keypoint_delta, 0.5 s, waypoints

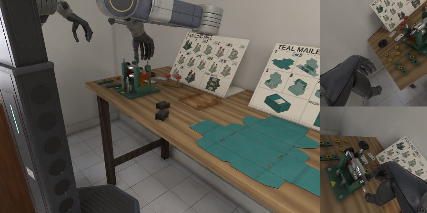R -90 223 1039, 0 100 1, 33 -1 94, 49, tips 15 15 124, 21 79 125, 4 79 126, -13 80 122, -27 82 109. L -422 168 1272, 0 100 0, -83 0 -56, 44, tips 15 -17 124, 21 -76 126, 4 -76 125, -13 -77 122, -28 -79 109. Base. Camera 411, 0 41 91, 100 0 0

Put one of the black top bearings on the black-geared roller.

R542547396545500491456502501t500500500i500500500m500500500r500500500l500500500 L500500500496501498503501503t500500500m500500500l500500500 B500500500
